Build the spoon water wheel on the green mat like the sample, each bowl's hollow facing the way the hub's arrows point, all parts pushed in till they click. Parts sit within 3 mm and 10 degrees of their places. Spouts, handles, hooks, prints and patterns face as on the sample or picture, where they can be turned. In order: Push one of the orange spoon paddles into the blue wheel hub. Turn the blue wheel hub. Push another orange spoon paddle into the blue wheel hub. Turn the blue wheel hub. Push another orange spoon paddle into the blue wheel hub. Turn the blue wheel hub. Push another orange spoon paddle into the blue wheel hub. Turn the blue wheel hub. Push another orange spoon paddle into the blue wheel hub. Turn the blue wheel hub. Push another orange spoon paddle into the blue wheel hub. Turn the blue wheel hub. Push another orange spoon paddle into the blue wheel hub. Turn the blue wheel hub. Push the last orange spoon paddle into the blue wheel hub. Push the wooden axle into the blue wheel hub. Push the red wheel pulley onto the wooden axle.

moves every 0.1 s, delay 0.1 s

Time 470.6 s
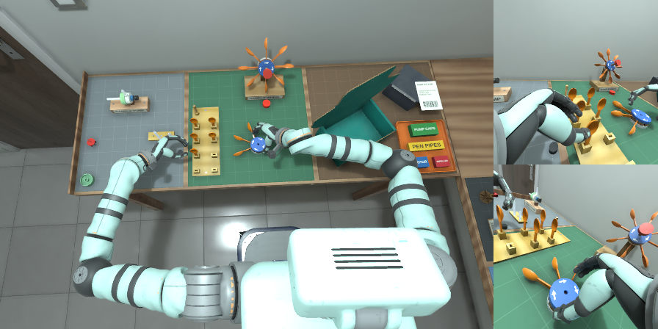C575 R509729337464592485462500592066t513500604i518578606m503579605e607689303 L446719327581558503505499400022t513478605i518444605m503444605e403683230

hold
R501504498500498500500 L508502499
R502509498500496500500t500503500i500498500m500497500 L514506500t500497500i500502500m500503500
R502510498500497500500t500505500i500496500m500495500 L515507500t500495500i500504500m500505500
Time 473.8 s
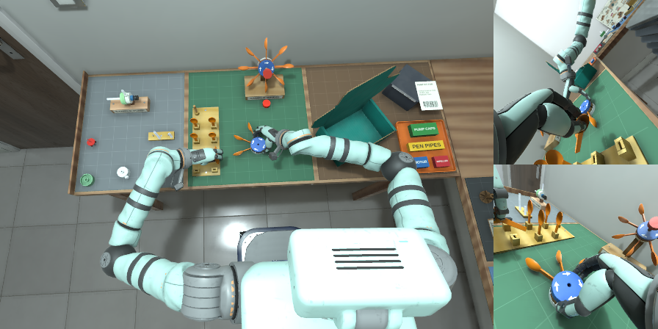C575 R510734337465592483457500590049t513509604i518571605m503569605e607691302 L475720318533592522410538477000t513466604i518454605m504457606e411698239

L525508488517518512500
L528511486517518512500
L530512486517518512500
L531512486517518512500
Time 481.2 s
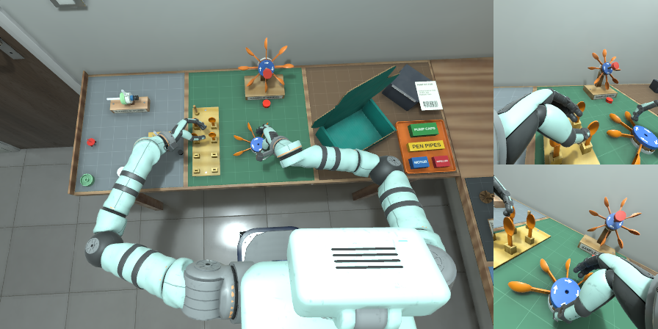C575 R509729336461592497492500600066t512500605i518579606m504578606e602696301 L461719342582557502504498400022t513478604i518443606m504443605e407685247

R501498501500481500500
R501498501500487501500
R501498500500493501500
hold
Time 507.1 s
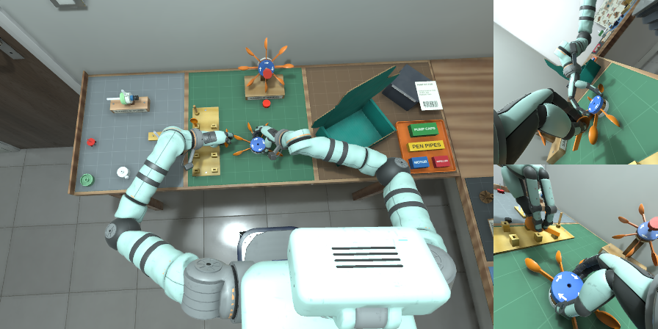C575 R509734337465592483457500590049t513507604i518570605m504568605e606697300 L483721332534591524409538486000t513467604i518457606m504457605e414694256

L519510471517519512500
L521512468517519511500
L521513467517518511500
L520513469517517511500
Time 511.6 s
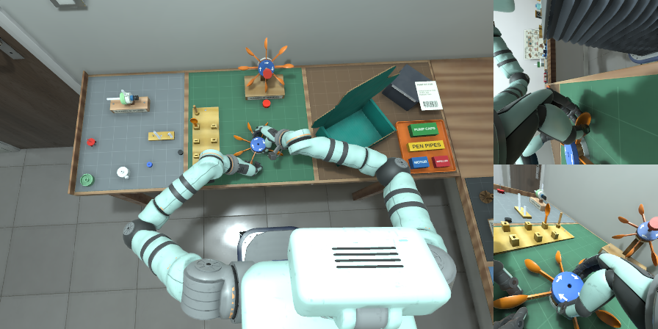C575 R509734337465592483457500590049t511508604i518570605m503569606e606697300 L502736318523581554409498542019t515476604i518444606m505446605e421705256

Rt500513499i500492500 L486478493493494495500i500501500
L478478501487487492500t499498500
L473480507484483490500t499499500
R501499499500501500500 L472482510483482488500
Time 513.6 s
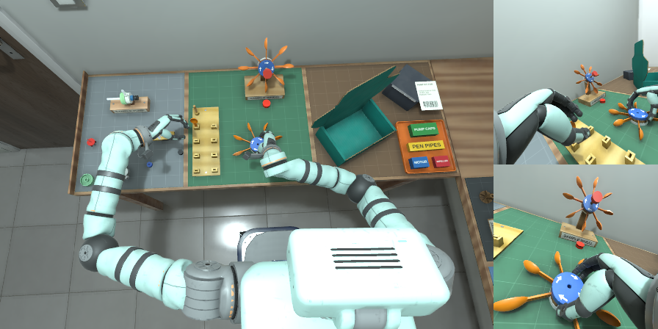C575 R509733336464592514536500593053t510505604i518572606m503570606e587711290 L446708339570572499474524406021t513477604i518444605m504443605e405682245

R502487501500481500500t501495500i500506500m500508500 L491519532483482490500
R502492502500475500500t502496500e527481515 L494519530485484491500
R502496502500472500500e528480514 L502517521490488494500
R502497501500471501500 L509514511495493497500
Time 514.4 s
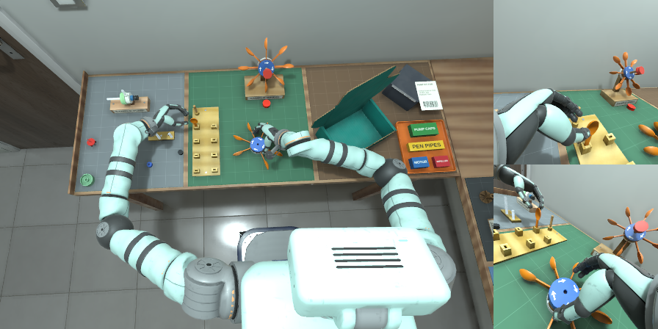C575 R509729337464592487464500593066t512500604i518578606m503579606e604698299 L445719355582558503505499400021t513477604i518444605m504443605e411687257

R502499500500492501500
hold
hold
R500498499
R500499499 L502499499
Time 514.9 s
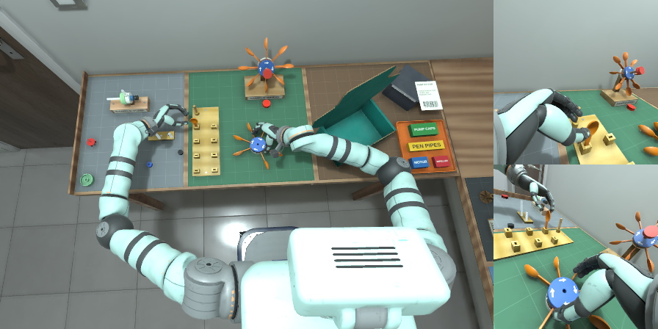C575 R510729337465592483455499589066t512500604i518578606m503579606e606697300 L445719355582558503505499400021t513477604i518444605m504443605e411687257

R501504499500498500500 L508503499
R502508498499497500500t501504500i499498499m501498499 L513506499t500497500i500502500m499502500
R502509498499497500500t501506500i499496499m501496499 L514507499t500495500i500504500m499505500
R501509499i499496500m500495500 L514507499i500504500
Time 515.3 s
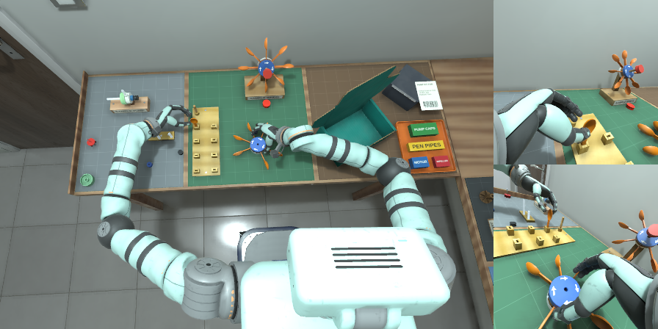C575 R510731337465592481453500588065t512500604i518578606m503578606e606697300 L447721355582558503505499400021t513477604i518444605m504444605e412688257

Rt500506500i500494500m500495500 L509504499t500495500i500505500m500505500
R501500499t500505500i500494500m500495500 Lt500496500i500505500m500505500
Rt500505500i500495500m500495500 Lt500496500i500505500m500505500
Rt499500500i500500501m500495500 Lt500496500i500505500m500505500
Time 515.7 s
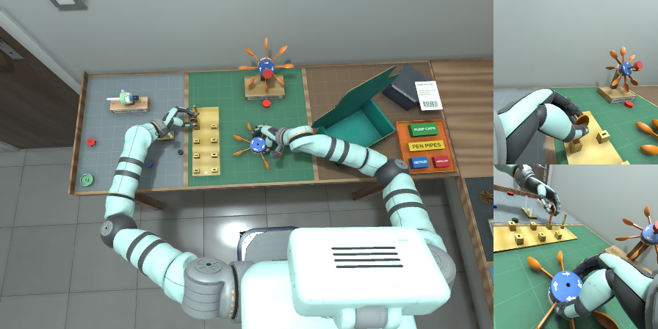C575 R510734337466592481451500587053t513507604i518572605m503572605e606698299 L451723355582558503505499400009t513471605i518449605m503450605e413689258

Rm500495500 Lt500495500i500505500m500505500
Rm500498500 Lt500495500i500505500m500505500
Rt501506500i500497500m500499500 Lt500495500i500505500m500504500
Rt501511500i500494499 L501497499t500497499i499503499m501501499
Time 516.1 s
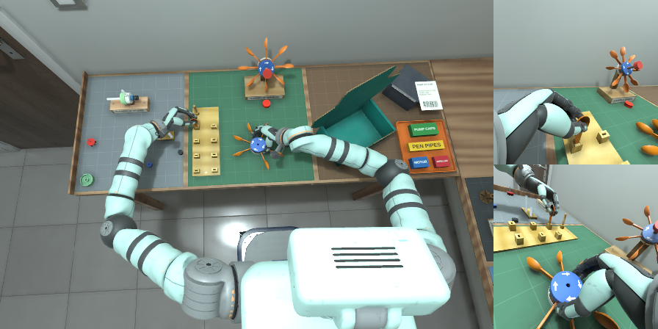C575 R510734337466592481452500587052t512506604i518572606m504569605e606698299 L451723355582558503505499400000t513467605i518454606m503455606e413689258

Rt501513499i500492499m500498499 L501490499t500493497i499505497m501502498
Rm500497499 L502482498501500501500t501489495i499507496m501503497
Rt500512499m500496499 L504478495504504503500
Ri500492500 L507479492508509506500t501489496i499507497m500505498
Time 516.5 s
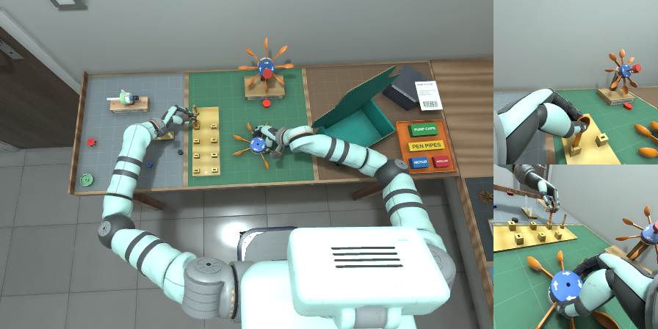C575 R510734337466592481452501587049t513508604i518571605m503569605e606698299 L451720355581558504505499400000t513466604i518456606m504456605e412687257

L512488490513514509500i499508497
L515497487517517511500t501490497
L516501486518518511500
L515501486518519511500
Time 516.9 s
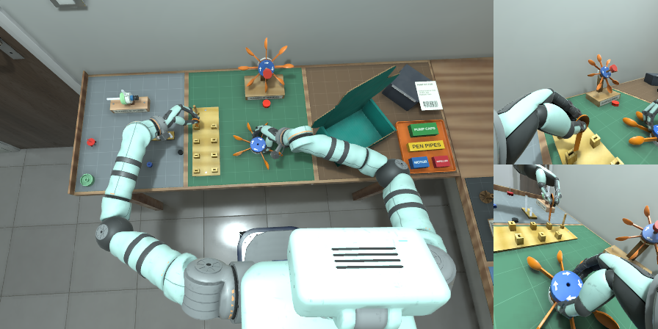C575 R510734337466592481452500587049t512509604i518571606m503569605e606698299 L455715351573568500484517403000t513466604i518456605m504456605e411688256

L516500485518519511500e504508501
L515500485517519512500
L515501485517519512500
L516501485518519512500
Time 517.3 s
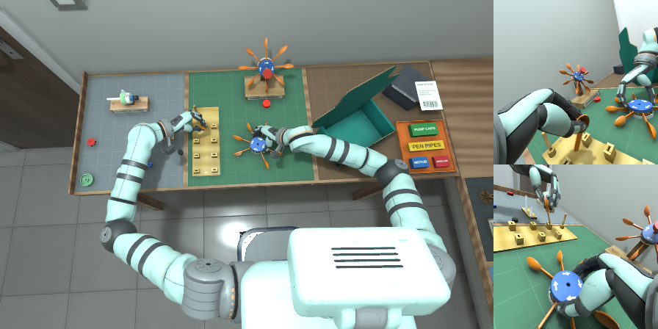C575 R510734337466592481452500587049t512509604i518571606m503569605e606698299 L461717345560580501453536420000t513465604i518455605m504456605e412692255

L516501485518518511500
L516501485517518511500
L516501485517519512500
Rt502511499 L516501484518519512500
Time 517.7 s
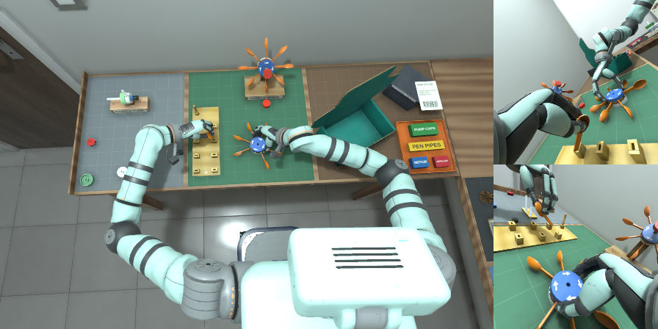C575 R510734337466592481452500587049t512509604i518571606m503569605e606698299 L467719339546588510426544448000t513465604i518455605m504456605e414695254

L518503482518519512500
L520505479517519512500
L522507476517519511500
L525509474517519511500
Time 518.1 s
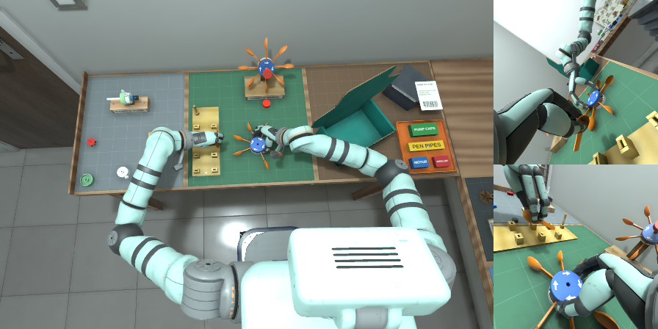C575 R510734337466592481452500587049t513509604i518571606m503569605e606698299 L475721332533591524408537485000t513465604i518455605m504456605e415698252

L528511471517518512500
L531512468518518512500
L531512467517519511500
L530513469516518510500
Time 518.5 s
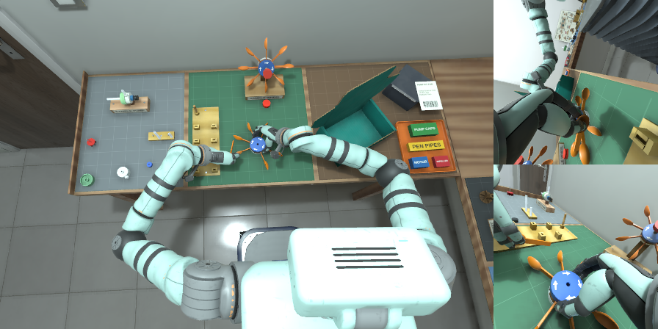C575 R510734337466592481452500587049t513509604i518571606m503569605e606698299 L487726320525588541404519520000t513465604i518455605m504456605e416702248

L525515477513514508500
L519515486509510506500
L512515495504505504500
L506513501501502501500t502489496m500504499
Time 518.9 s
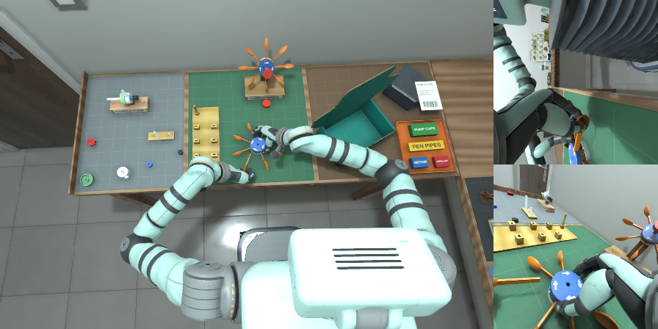C575 R510734337466592481452500587049t513509604i518571606m503569605e606698299 L497733310524582553409500543000t513465604i518455605m504456605e419708246

L502507502
L501501500500500500500
Rt500511499i499492499
hold
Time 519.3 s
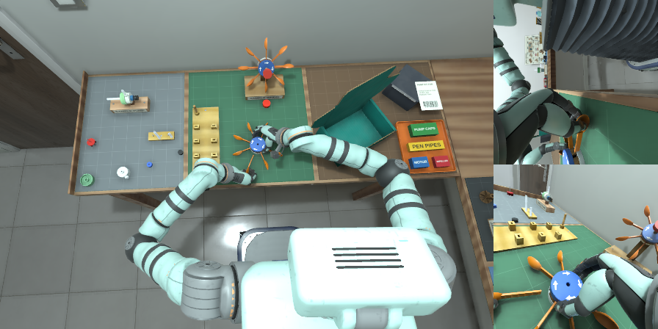C575 R510734337466592481452500587049t513509604i518571606m503569605e606698299 L499737311525581553410498544000t513465604i518455605m503456606e421710246

hold
L501498502501501500500
L501498505502502499500
L502499505
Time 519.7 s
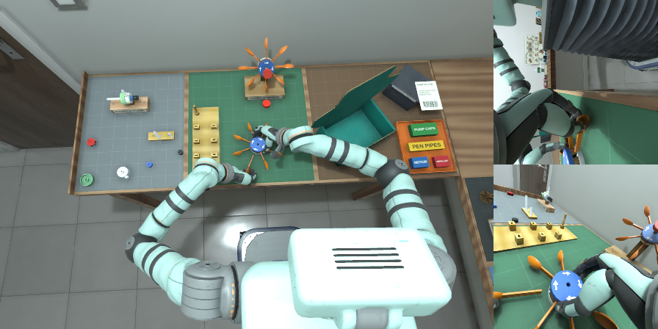C575 R510734337466592481452500587049t513508604i517571605m503569605e606698299 L499737311525581553411498545000t513465604i518455605m503456606e421710247

L503499505
L503498504
L503498503
hold
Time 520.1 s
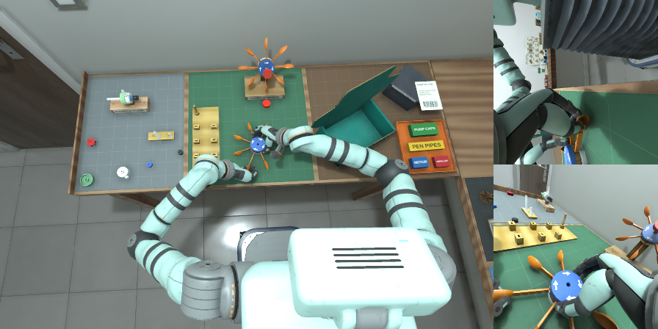C575 R510734337466592481452500587049t513508604i517571605m503569605e606698299 L500737314526580554411498546000t513465604i518455605m503456606e423711249

L501499500
hold
Rt499512499
Rt499515499i500490500m501495500 L501498499500501500500t502486495i499511496m501505497
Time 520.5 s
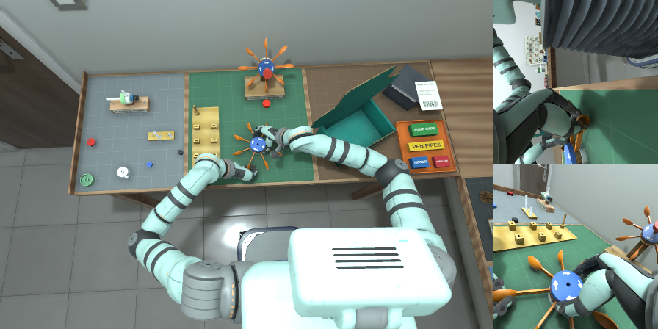C575 R510734337466592481452500587049t513508604i517571605m503569605e606698299 L500737315526580554411498546000t513465604i518455605m503456606e423711249

Rt501527495i500482498m501491499 L502498502t504476488i498517492m501509495
Rt503538489i500474495m500487497 L503498504t505467479i497524486m501512492
L504498505t505467479m500513492
Rt503539488i499473494m500486496 L503499505t505468480i497524486
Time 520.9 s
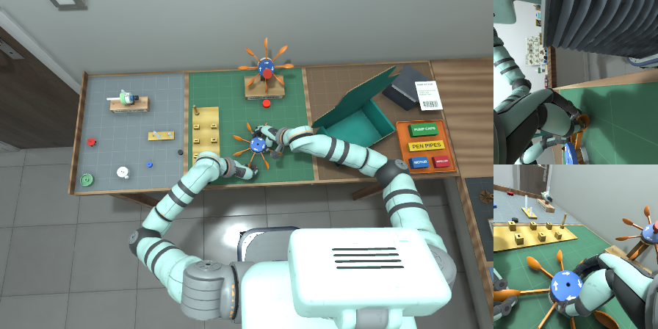C575 R510734337466592481452500587047t512510604i518570605m504568605e606698299 L501737316527580553411499546000t513463604i518456606m504457605e423711251

R500499497 L503499505
R500499496t504538488 L503498504m500514492
R499500495 L502498504
R498501494 L502498505
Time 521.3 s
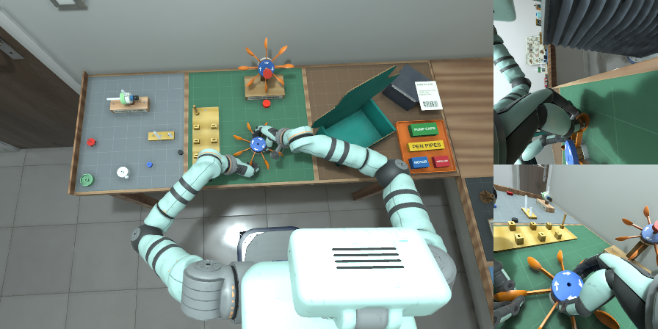C575 R510734337466592481452500588047t511511604i518571605m503569605e606698299 L502737318527580553412499547000t514463603i518455606m504457605e425711253

R498501493 L503498506
R498502493i499470494m501483497 L503498507t503471482i497526485m502512493
hold
Ri500471495m501483497 L502499505t502470481i497526486
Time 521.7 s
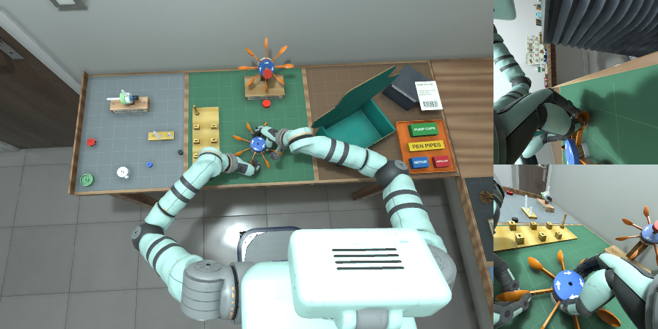C575 R510734336466592481452500588047t510513604i517573605m503571605e606699299 L502737319527581553412499547000t516462603i518454606m502458605e425711254

hold
hold
R499500497t506532491i499472495m501483497 L501498502t501477487i497521490m503509495
R501498500t504522496i499481498m501488498 L500498499t500492497i499508498m501503499
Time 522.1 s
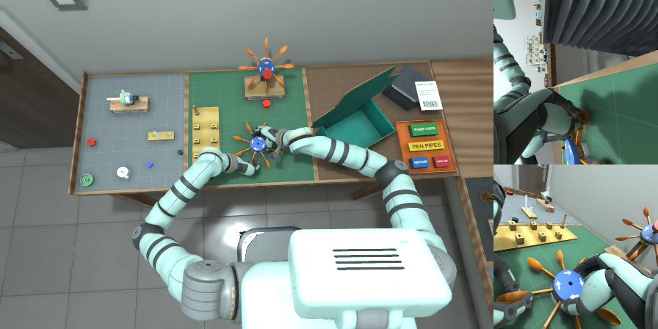C575 R510734336466592481452500588047t509513604i518574605m503572605e606699299 L502737319527580553412499547000t516460603i519453606m501458605e425711254

R501498501t501508499i500494500m500496500 Lt500501500i500500499m500500499
Rt499501500i500501500m500501500 Lt500501500i500499500m499499500
Rt499501499i500503500m500503500 L501499499t500502499i500498499m499499499
Rt499500499i500503500m500503500 Lm500498499
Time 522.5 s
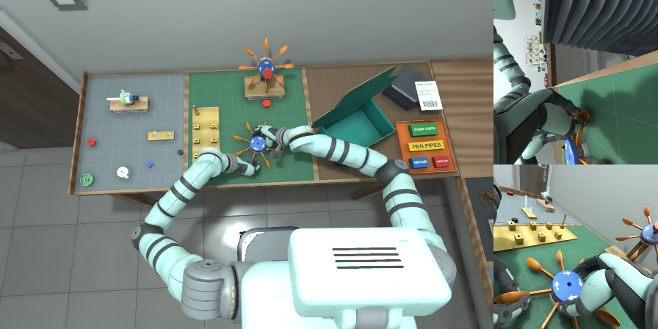C575 R510734337466592481452501588050t510510604i518574605m503572605e606698299 L502737319527580553411498547000t516463603i519451607m501456605e425711254

Rt500499500i500503500m500503500 Lt499506500i499496499m499493499
Rt500494500i500505500m500506500 Lt498515502i500491499m500486500
Rt502487500i500508500m500509500 Lt497515502i499492499m501489501
Rt503490501i500506500m500506500 Lt498509501i499496500m502494501
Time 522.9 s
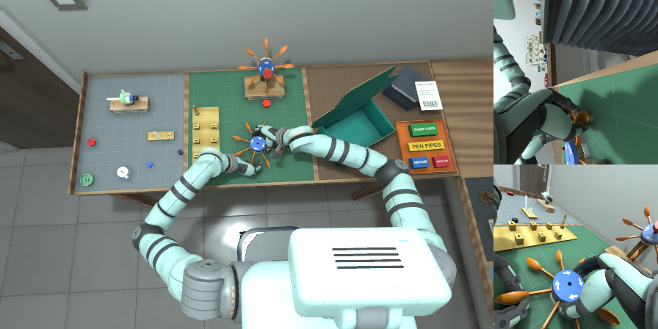C575 R510734337466592481452500587058t509507604i518579605m503577605e606698299 L502737319527580553411499546013t515471604i519446605m500447605e425711254

Ri500502500m500501500 Lt498503500m502499500
Rt502499501i500498500m501497500 Lm502500500
Rt501501500i500496500
Ri500496500
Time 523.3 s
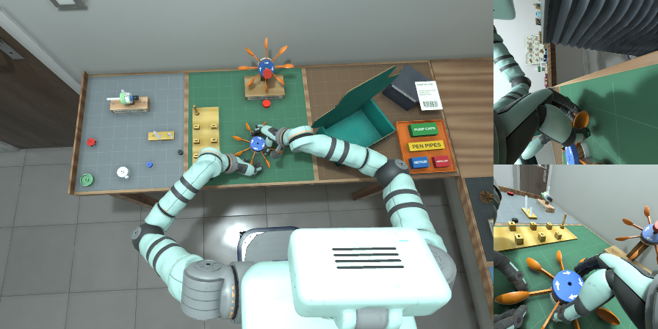C575 R510734337466592481452500587069t512499605i518582606m503580606e606698299 L502737319527580553411499546021t513477604i518443606m503444605e425711254

hold
R501497499 L500497498
R501490499 L498490494
R501482499 L496482490t500503500i500497500m500497500
R501479498 L496472490t500509500i500492500m500491500
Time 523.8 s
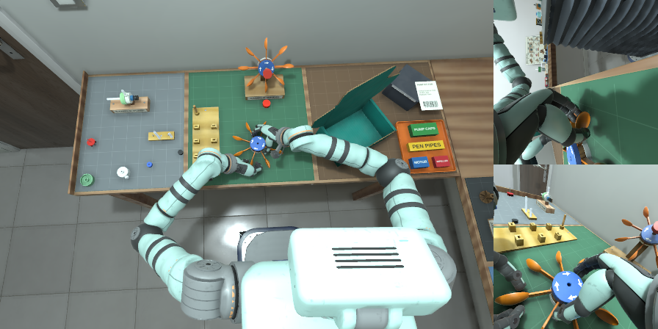C575 R510732337466592481452500587066t512500604i518579606m504579606e606698299 L502735318527580553411499546021t513477604i518443606m503444605e424710253

R500481498 L498465492t500514500i500487500m500486500e490485506
R500488499 L499468495t500517500i500483500m500483500
L500477498t500519500i500482499m500482500
L501487500t500518500i500482499m500482500
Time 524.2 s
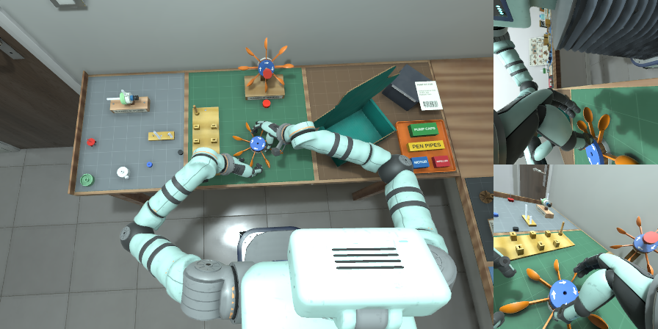C575 R510725337466592481452500588066t512500604i518579606m504579606e606694301 L500723315526580554411498546046t513489604i518431606m503431605e419703255

Lt500516499i500486499m500485500
R501498499 Li500491499
hold
hold
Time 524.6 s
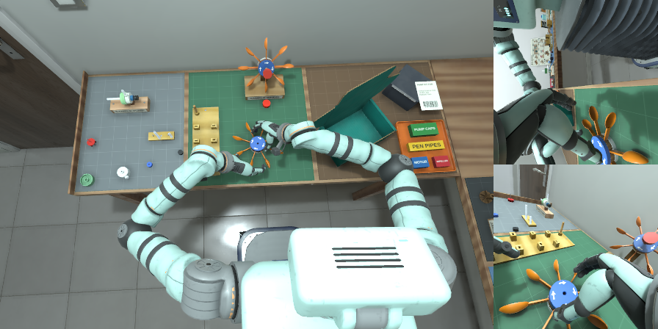C575 R510725337466592481452500587066t512500604i518579606m504579606e607694301 L500720315527580554411498546081t513509604i518412604m503412606e419701256

Li499500500m500505500
Li497500500m500525496
Li496500500m501546479
Li496500500m502545465
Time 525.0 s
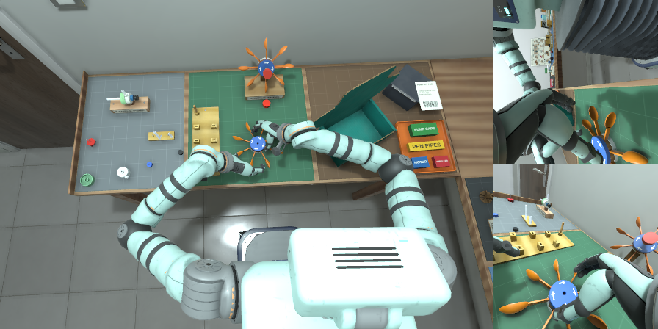C575 R510725337466592481452500587066t512500604i518579606m504579606e607694301 L500720315527580553411499546080t512510603i516411604m503426604e419702256

Lm501528462
hold
hold
Lm500501496
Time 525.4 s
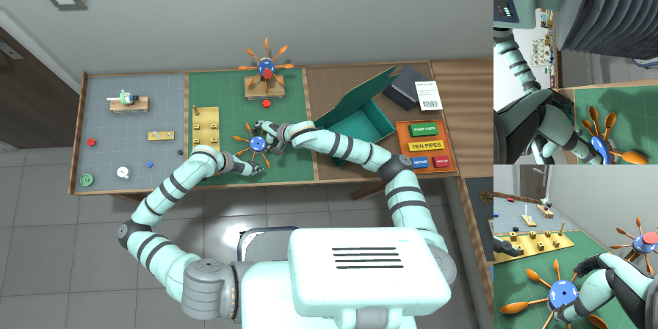C575 R510725337466592481452500587066t512500604i518579606m504579606e607694301 L500720315527580553411499546061t513511603i513411604m505463565e419702256

hold
hold
R505498491 L494498505501497500500t500496501i500504501
R510496481 L486497514502493500500t500489501i500511501
R516495470500499500500 L477496522503489499500t500484501i500516501
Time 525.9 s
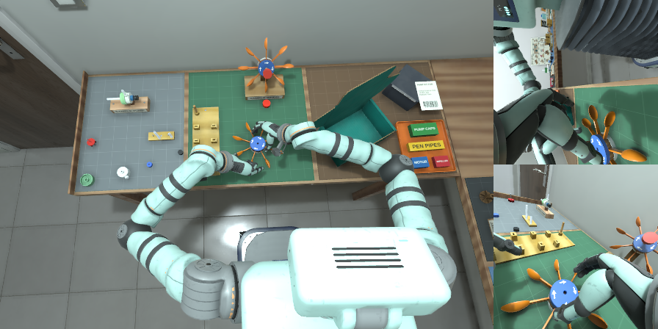C575 R510725335466592481452500588066t512500604i518579606m504579606e608694301 L499720316526580554411498545059t513510603i513412604m505464562e418701256

R522495462500498500500 L470495530505486499500t500487500i500514500
R529495458500494500500 L466495534505484500500t500488500i500513500
R533497460500488500500 L463496537505483500500t500488500i500513500e501503497
R534499469499483500500 L462497538505483499500t500486500i500513500
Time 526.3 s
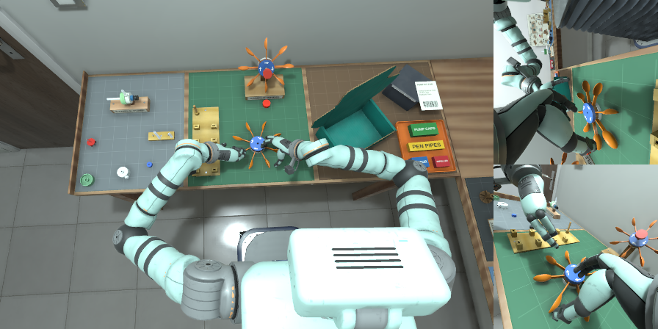C575 R520723320466592480448499585066t512500604i518579606m504579606e620696297 L485718329515576563403498526035t513494604i513429605m505464562e416700253

R531501479499480500500 L462499538505482499500t500489500i500510500
R524502489499483500500 L461501538506482500500t500492500i500505500
R515501495499489500500 L462502538506483500500t500498500i500503500
R507500498500494499500 L465502536505483500500i499500500
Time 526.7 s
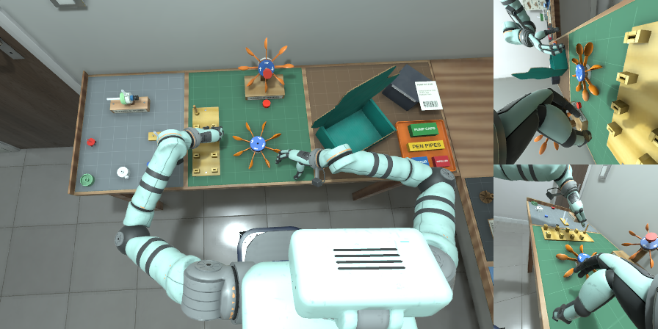C575 R533724310472592472428499569066t512500604i518579606m504579606e634692291 L467718347499571570400498500015t513481605i513442605m505464562e418702253

L469503533505485500500t500497499i500505499
L479506525504490500500t500498500i500501500
L489506517502495500500t500497499i500503499
L497503508t501494499i501505499m500500498
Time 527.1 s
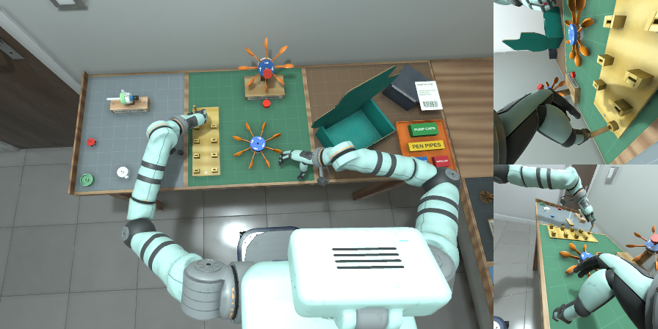C575 R535724310475592471424500566066t512500604i518579606m504579606e635691291 L453721361485567572402500480012t513478604i513445605m505464562e421704257

L500500501t500500501i500499500m500499500
Lt500501501
L501498499
L501499500m500500501
